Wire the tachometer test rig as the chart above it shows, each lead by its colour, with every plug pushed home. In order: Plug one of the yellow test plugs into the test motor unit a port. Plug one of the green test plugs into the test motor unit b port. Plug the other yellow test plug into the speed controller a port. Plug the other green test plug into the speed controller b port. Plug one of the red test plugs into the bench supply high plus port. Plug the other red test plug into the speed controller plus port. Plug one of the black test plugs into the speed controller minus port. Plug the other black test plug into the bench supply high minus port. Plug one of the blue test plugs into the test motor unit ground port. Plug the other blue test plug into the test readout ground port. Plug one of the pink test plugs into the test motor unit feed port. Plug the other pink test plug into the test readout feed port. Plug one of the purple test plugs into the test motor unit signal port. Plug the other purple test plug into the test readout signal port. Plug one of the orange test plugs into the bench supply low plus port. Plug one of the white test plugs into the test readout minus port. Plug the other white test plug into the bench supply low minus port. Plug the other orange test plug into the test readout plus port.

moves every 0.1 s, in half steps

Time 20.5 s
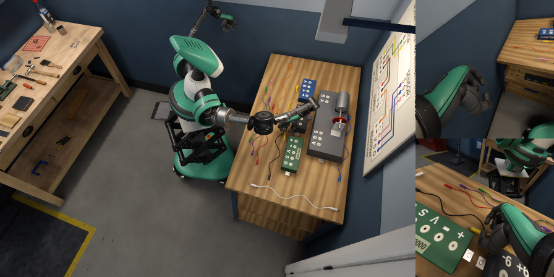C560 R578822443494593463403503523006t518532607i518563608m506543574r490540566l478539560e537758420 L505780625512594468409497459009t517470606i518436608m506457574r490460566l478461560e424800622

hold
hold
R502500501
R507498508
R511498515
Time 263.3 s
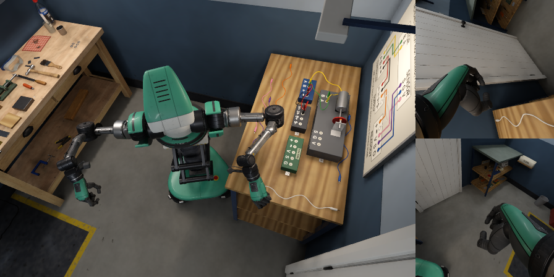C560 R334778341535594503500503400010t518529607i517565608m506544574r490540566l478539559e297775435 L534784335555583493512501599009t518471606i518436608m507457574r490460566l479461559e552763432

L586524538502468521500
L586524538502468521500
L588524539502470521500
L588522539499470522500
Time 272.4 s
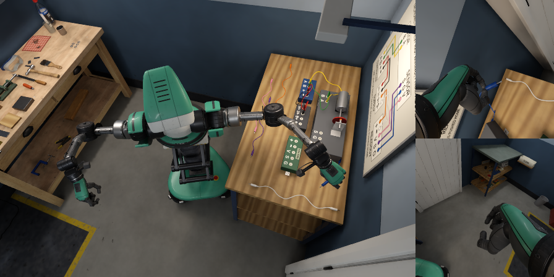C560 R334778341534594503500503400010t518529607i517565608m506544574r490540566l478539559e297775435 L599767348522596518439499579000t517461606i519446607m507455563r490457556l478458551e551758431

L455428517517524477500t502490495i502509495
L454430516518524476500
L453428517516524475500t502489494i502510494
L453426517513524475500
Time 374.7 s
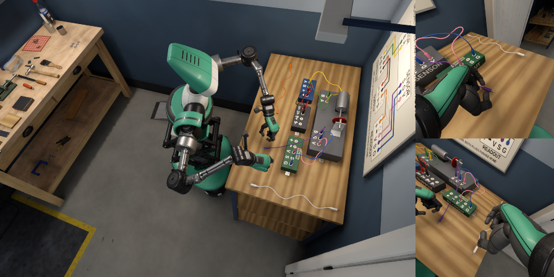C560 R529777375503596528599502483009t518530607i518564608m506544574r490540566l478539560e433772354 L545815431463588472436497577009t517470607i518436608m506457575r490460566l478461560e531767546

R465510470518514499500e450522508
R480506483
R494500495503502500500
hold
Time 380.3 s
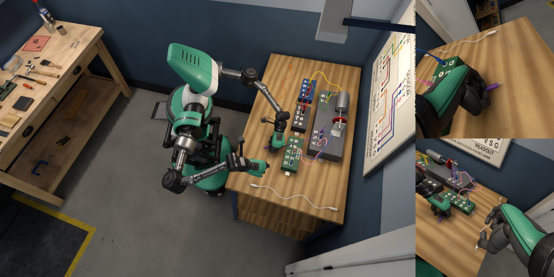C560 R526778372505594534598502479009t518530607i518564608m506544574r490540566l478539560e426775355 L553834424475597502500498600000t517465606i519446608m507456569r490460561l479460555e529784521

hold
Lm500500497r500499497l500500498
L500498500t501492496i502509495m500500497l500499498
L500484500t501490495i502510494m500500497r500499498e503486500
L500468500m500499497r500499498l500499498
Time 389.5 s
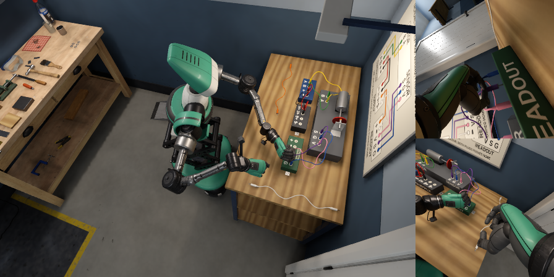C560 R526778373505594534598502479009t518530607i518564608m506544574r490540566l478539560e427775355 L583811398593522472526513596000t516464607i519449608m507455563r490457556l478458551e526796517

Lt503487493
hold
hold
L500500500
L500494500
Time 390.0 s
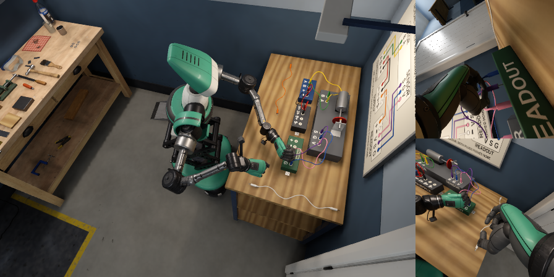C560 R526778373505594534598502479009t518530607i518564608m506544574r490540566l478539560e427775355 L583811398593522472526513596000t516464607i519449608m507455563r490457556l478458551e526796517

L501488498
L501484498t503489495i502509494
L500488500t503488494i503510493
Lt502491496i501507495
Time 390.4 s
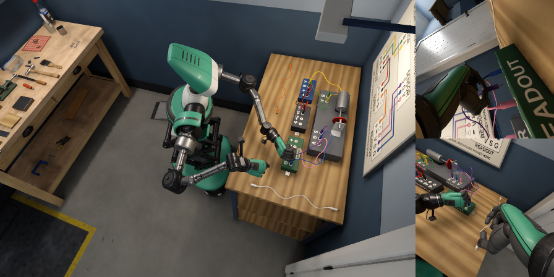C560 R526778372505594534598502479009t518530607i518564608m506544574r490540566l478539560e427775355 L583809398593522472526513596000t516464607i519449608m507455563r490457556l478458551e526794517

Lt502494497i501505497
L500498500
Lr499500501
Lm500500502r500500502l501501502
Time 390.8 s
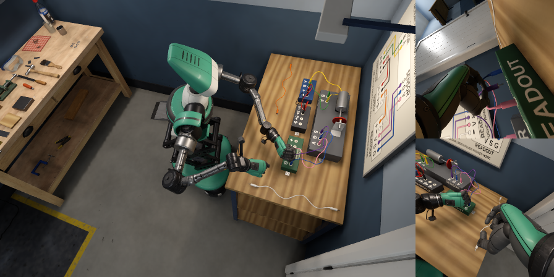C560 R526778372505594534598502479009t518530607i518564608m506544574r490540566l478539560e427775355 L583809398593522472526513596000t516464607i519449608m507455563r490457556l478458551e527794517

Lm500500503
Lt502493497i501506496
Lm499500500
Lm500500498r499500499l500500499
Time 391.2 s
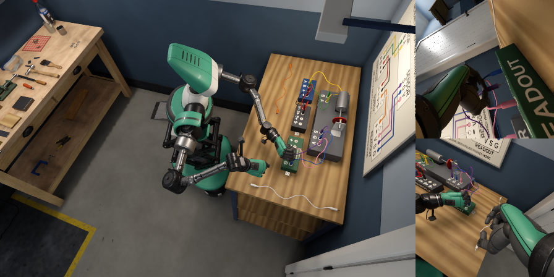C560 R526778373505594534598502479009t518530607i518564608m506544574r490540566l478539560e427775355 L583809398593522472526513596000t516464607i519449608m506455565r490457558l479459553e527794517

hold
Lr500499498l500499499
hold
hold
hold
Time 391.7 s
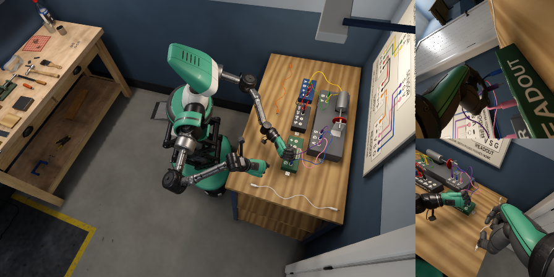C560 R526778373505594534598502479009t518530607i518564608m506544574r490540566l478539560e427775355 L583809398593522472526513596000t516464607i519449608m507455563r490457556l478458551e526794517

L502502501501500496500
L502504501503500492500
L502506501
L500506500502500497500
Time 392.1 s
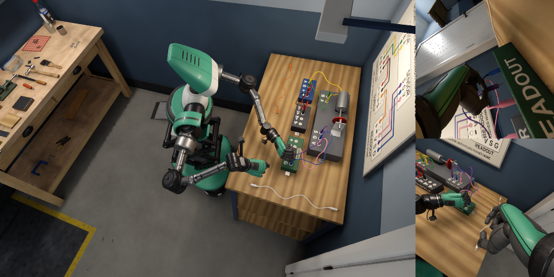C560 R526778373505594534598502479009t518530607i518564608m506544574r490540566l478539560e427775355 L584809399594519472526510596000t516464607i519449608m507455563r490457556l478458551e526795517

L500506500
L499508502t502492496i502507495l500500499
L499510502t502491496i502508495
L499512502t502490495i502509494
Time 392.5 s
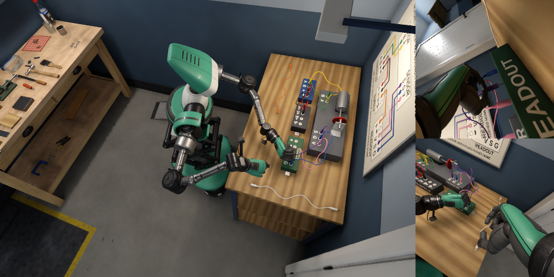C560 R526778373505594534598502479009t518530607i518564608m506544574r490540566l478539560e427775355 L583811399594519472526510596000t516464607i519449608m507455563r490457556l478458551e526796517

L500508500t502489494i502510493
Lt503488494m500499499
Lt503487493i502511492
hold
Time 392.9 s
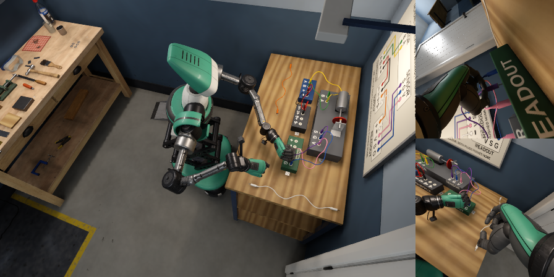C560 R526778373505594534598502479009t518530607i518564608m506544574r490540566l478539560e427775355 L583811399594519472527510596000t516463607i520449608m507455562r490457556l478458550e526796517

hold
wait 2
L500500500
L500494500
L500488500
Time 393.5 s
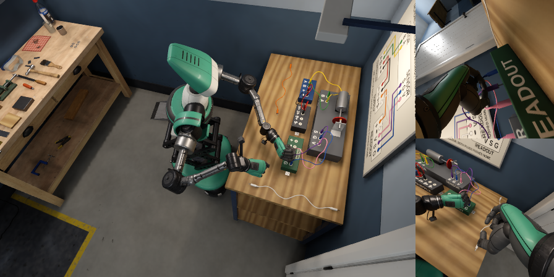C560 R526778373505594534598502479009t518530607i518564608m506544574r490540566l478539560e427775355 L583811399594519472526510596000t516463607i520449608m507455562r490457556l478458550e526796517

L501484498
hold
L500494500
hold
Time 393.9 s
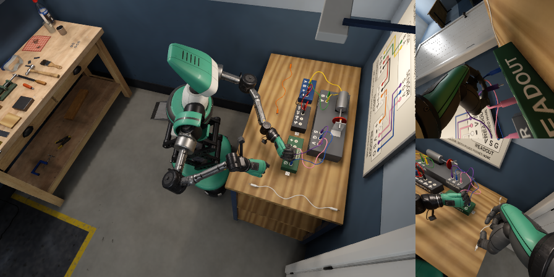C560 R526778372505594534598502479009t518530607i518564608m506544574r490540566l478539560e427775355 L583809399594519472527510596000t516463607i520449608m507455562r490457556l478458550e526794517

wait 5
L500500500
hold
hold
hold
hold
L497502500498500499500
L497504500497500498500
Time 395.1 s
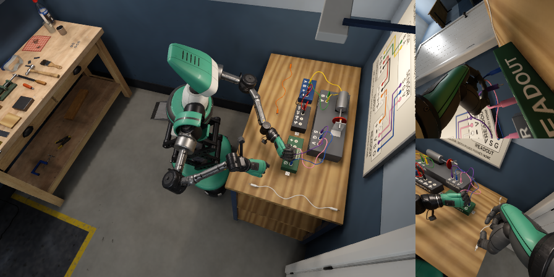C560 R526778373505594534598502479009t518530607i518564608m506544574r490540566l478539560e427775355 L583809399594518472527510596000t516464607i520449608m507455562r490457556l478458550e526795517

L497504500
L497504500498500499500
L497506500
L497508500
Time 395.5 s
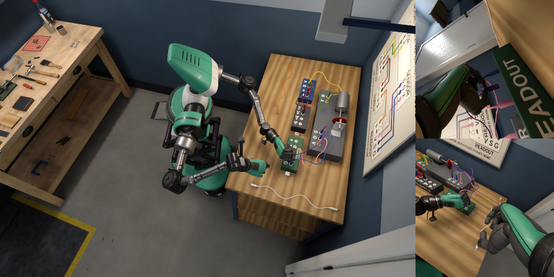C560 R526778373505594534598502479009t518530607i518564608m506544574r490540566l478539560e427775355 L583810399594517472527511596000t516464607i520449608m507455562r490457556l478458550e526797518

L497510500
L499510502
L500508500
hold
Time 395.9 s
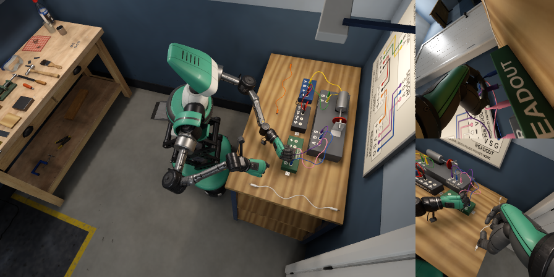C560 R526778373505594534598502479009t518530607i518564608m506544574r490540566l478539560e427775355 L582811399594517472527511596000t516463607i520449608m507455562r490457556l478458550e525798518

L500504500500500500500
hold
hold
L502498501
L502492501e504486501
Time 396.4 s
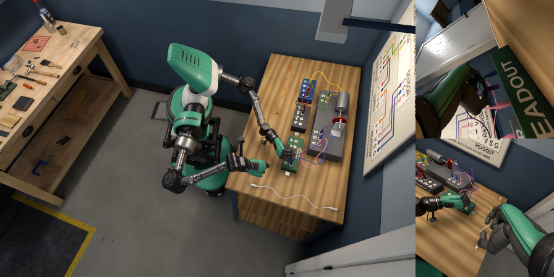C560 R526778373505594534598502479009t518530607i518564608m506544574r490540566l478539560e427775355 L582811399594517472527511596000t516464607i520449608m507455562r490457556l478458550e525798518

L501486498
L500484500
L498490499
L500494500
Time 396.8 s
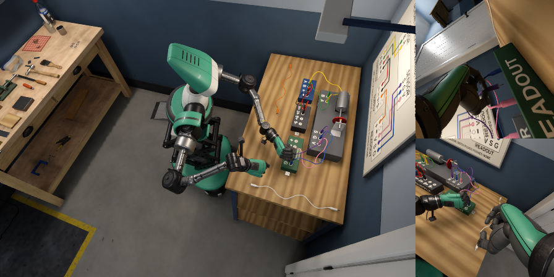C560 R526778373505594534598502479009t518530607i518564608m506544574r490540566l478539560e426775355 L582809399594517472527511596000t516464607i520449608m507455562r490457556l478458550e526796518

hold
hold
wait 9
L503500500498506503500
L503500500498510506500
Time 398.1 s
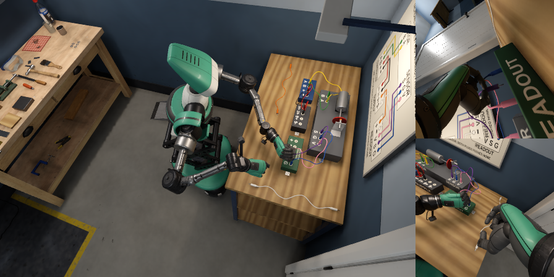C560 R526778372505594534598502479009t518530607i518564608m506544574r490540566l478539560e426775355 L583809399594517470528512595000t516464607i520449608m507455562r490457556l478458550e526796518

L506502499500512507500
L506502499498512506500
hold
L502500501
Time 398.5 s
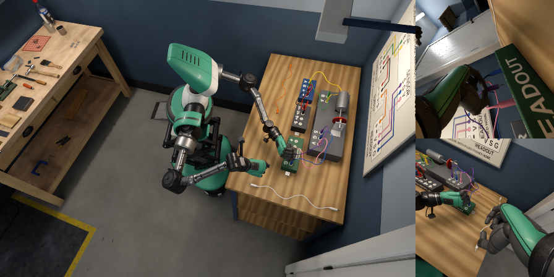C560 R526778373505594534598502479009t518530607i518564608m506544574r490540566l478539560e426775355 L583809398591520463535514593000t516464607i520449608m507455562r490457556l478458550e527795520

hold
hold
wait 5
L500502500
L500504500
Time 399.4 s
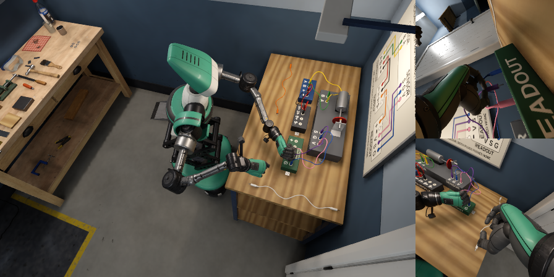C560 R526778373505594534598502479009t518530607i518564608m506544574r490540566l478539560e426775355 L584809398591520463535514593000t516464607i520449608m507455562r490457556l478458550e527795520

L499508502
L499508502
L499510502
L500510500
